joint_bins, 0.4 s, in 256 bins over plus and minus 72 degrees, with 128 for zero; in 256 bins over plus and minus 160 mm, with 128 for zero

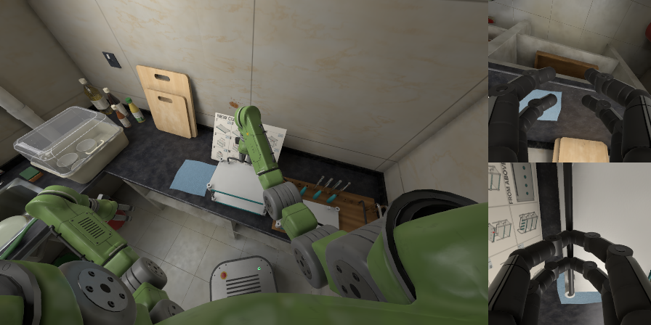R joints -12 14 44 57 115 153 -27, 564 -99 236, 0 -1 -100, -90 44 0, 0, tips 18 -3 146, 18 6 146, -18 6 145, -18 -4 146. L joints 44 -26 69 71 140 137 -17, 393 437 214, 22 -6 -97, 26 97 0, 32, tips 18 24 147, 18 -24 147, -18 -23 147, -18 24 146. Torso joints 809. Base. Camera 103 -10 868, 57 -9 -81, -16 -99 0

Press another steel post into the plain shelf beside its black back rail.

142 101 158 129 118 139 104 69 128 111 129 128 146 130 128 145 131 128 110 130 128 127 128 129 128 128 128 65 128 128 128 128 128 128 128 128 128 128 128 128 128 128 128 128
